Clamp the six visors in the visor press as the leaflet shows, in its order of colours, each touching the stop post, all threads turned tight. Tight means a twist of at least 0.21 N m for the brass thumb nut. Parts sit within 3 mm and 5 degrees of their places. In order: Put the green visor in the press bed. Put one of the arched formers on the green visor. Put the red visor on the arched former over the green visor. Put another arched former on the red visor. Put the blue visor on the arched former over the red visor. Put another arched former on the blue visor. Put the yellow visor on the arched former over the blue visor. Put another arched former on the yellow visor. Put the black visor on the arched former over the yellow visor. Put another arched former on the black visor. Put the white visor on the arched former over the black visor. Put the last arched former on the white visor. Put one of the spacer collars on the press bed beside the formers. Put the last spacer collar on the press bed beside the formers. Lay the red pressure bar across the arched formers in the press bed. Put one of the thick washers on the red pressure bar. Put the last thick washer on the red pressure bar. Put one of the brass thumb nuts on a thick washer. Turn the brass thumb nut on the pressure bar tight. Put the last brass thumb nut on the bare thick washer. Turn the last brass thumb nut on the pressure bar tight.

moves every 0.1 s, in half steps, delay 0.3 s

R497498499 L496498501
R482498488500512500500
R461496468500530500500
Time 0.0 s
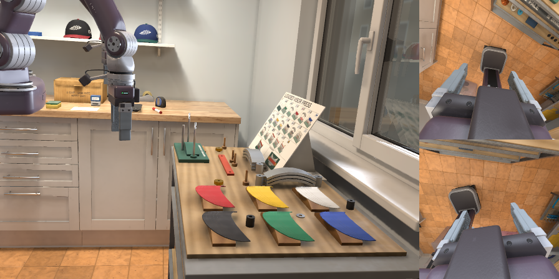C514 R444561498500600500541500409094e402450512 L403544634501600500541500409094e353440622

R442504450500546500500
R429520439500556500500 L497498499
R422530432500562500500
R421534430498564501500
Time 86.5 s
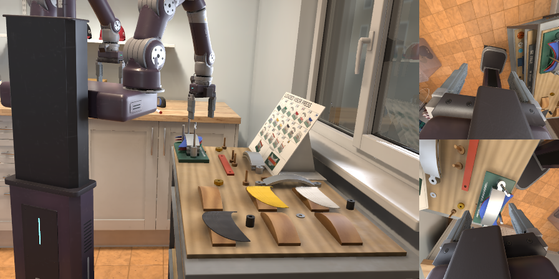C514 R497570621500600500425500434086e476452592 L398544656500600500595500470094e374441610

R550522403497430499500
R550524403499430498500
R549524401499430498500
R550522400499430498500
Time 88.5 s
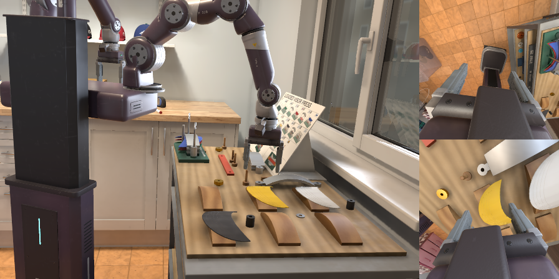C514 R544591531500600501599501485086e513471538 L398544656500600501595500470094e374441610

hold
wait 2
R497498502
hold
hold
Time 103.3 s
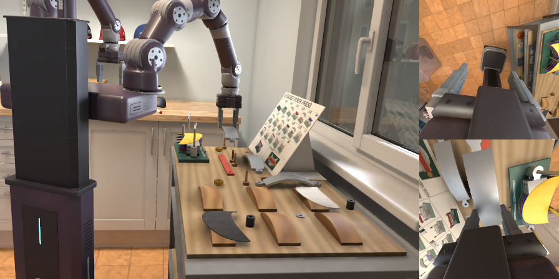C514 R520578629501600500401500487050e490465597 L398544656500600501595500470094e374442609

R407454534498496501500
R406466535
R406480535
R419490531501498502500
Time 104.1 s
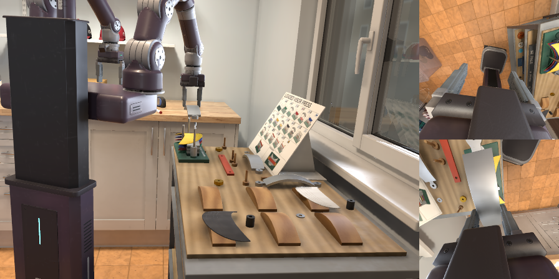C514 R483562644501600500401501484050e466453599 L398544657500600501595500470094e374442609

hold
hold
hold
R499498498
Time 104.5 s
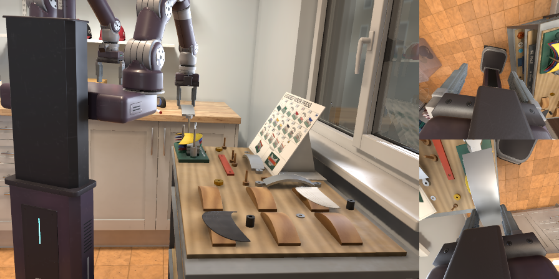C514 R479562645500600500401500484050e464453600 L398544656500600501595500470094e374442609

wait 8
R517500489500502500500
R532504480498504501500
R531508481498504501500
R517512489500504500500
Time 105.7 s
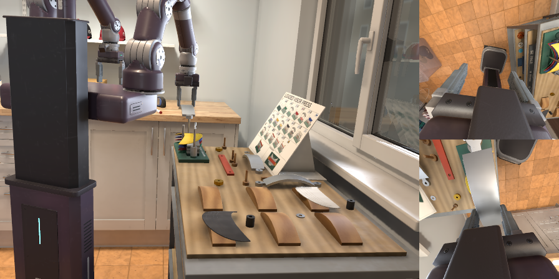C514 R479562645500600500401500484050e464453600 L398544656500600501595500470094e374442609

R507516495
R501514497
R499508498
R498506497
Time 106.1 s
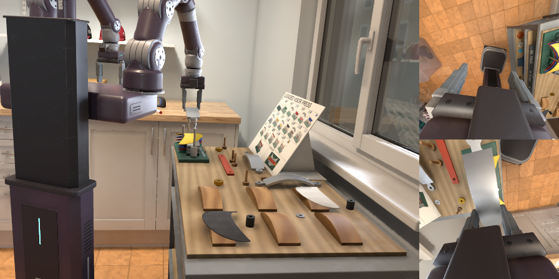C514 R484565642499600500401499486050e468454600 L398544656500600501595500470094e373442609

hold
hold
R494470499503500501500
R487448502
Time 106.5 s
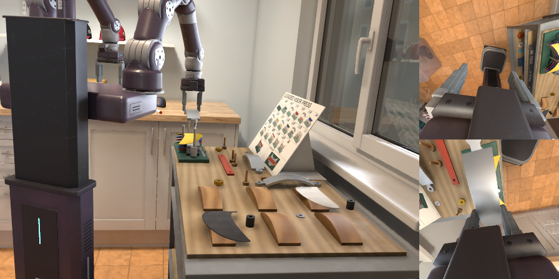C514 R484567642500600499401500486050e468456601 L398544657500600501596500470094e373442609

R474462508506500501500
R463496513506500501500
R473508511
R489502505501500502500
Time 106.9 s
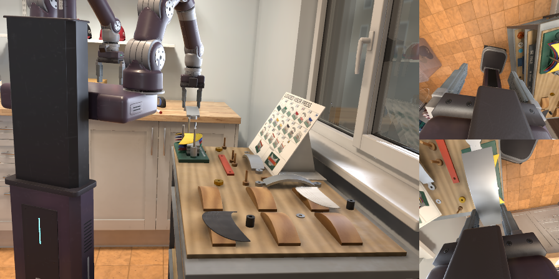C514 R484562643500600500401500487050e466453598 L398544657500600501595500470094e373442609

hold
hold
hold
hold
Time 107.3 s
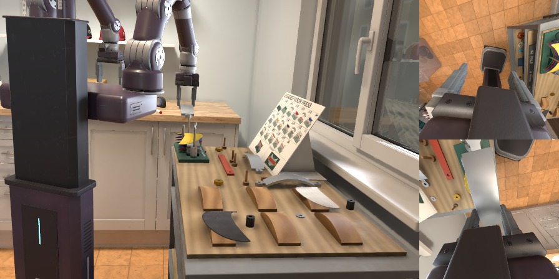C514 R478562645499600503401499486050e464453599 L398544657500600501595500470094e374442610

hold
hold
hold
hold
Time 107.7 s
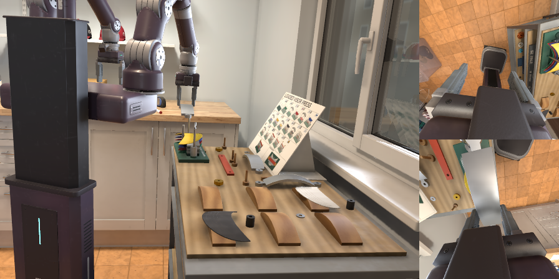C514 R478562645499600503401499487050e464452599 L398544656500600501595500470094e373442609

hold
R518500490
R534506482499498498500
R532510483
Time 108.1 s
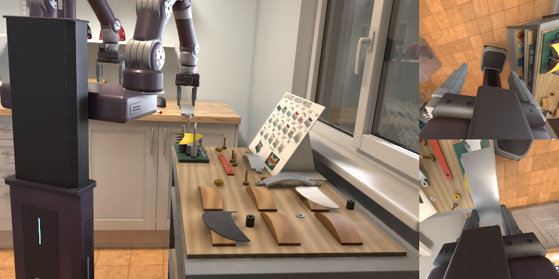C514 R479562645499600503401499487050e464453599 L398544656500600501595500470094e374442609

R518514490
R507514495
R501514497
R498508497
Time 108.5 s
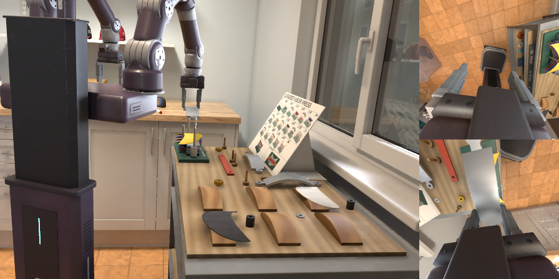C514 R484564643499600503401499486050e467453599 L398544656500600501595500470094e373442609

hold
hold
hold
R499528498
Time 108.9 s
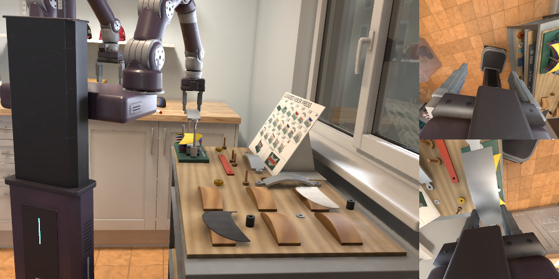C514 R485567642500600502401500485050e468455600 L398544657500600501595500470094e374442609

R499558498
R499576496
R497580492
R498588494
R501500502498500501500
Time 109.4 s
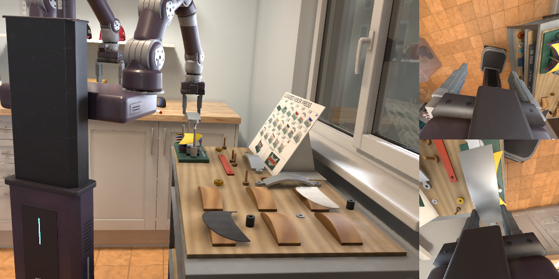C514 R485572643500600503401500484050e469458603 L398544656500600501595500470094e374442609

hold
hold
hold
hold
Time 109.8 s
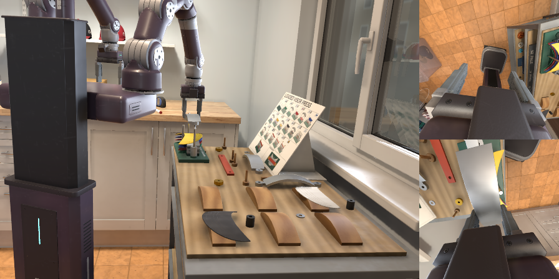C514 R485574643499600503401499484050e470460604 L397544656500600501595500470094e374442610

R501500502500498500500
R502500503500496500500
R501500502502498499500
R499500503502500499500
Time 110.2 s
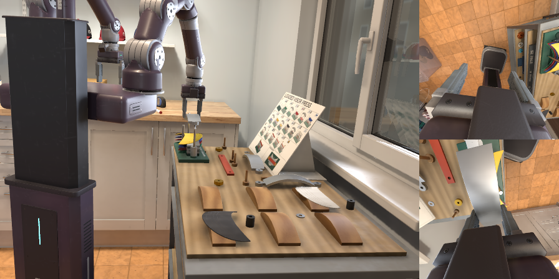C514 R485574643498600503401498484050e470460604 L398544656500600501595500470094e374442610

R499500503502502499500
R498500501502504499500
R498500501502502499500
R499500503
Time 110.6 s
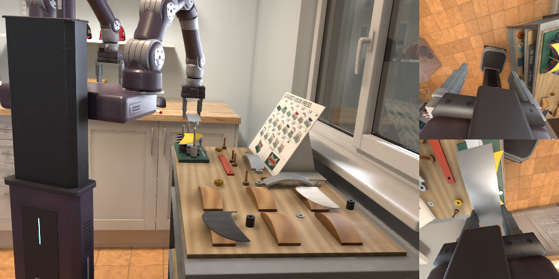C514 R485574643498600503401498484050e470460604 L398544656500600501595500470094e374442610

R499500503500500500500
hold
hold
R499500503502500499510
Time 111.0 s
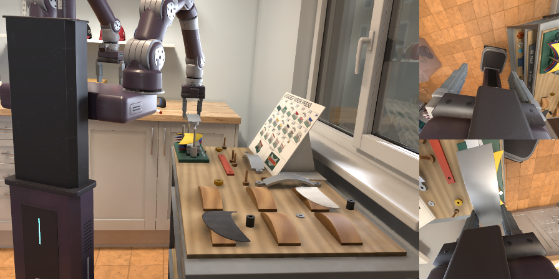C514 R485574643498600503401498484050e470460604 L398544656500600501595500470094e374442610

R499500503502500499508
R500500500
hold
hold
hold
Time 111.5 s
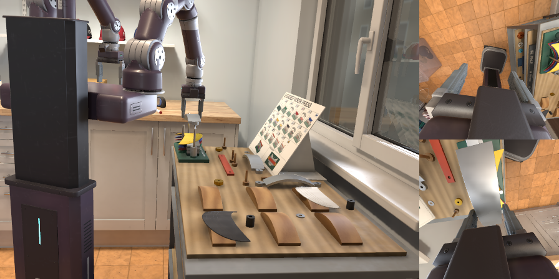C514 R485574644498600503401499484058e470460604 L398544657500600501596500470094e374442610

hold
hold
hold
hold
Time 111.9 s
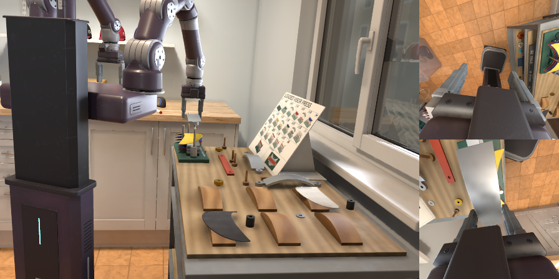C514 R485574643498600503401499484058e470460604 L398544656500600501595500470094e373442609

Re498506494 Le501498502
Re497512488 Le501496502
Re495514486 Le501496502
R499490491500496500528
R502468474500488500500
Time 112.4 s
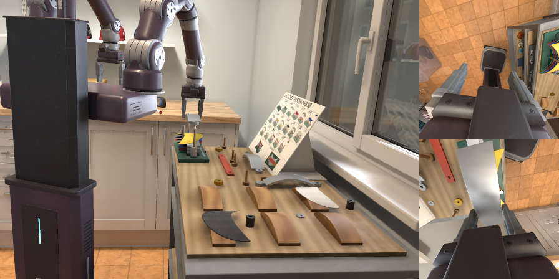C514 R485574644498600503401499484058e470460603 L398544657500600501595500470094e374442610

R505462448500476500500
R508482417500462500500e500474447 Le501498502
R513504394497452499500e506484445 Le501496502
R515514388497446499500
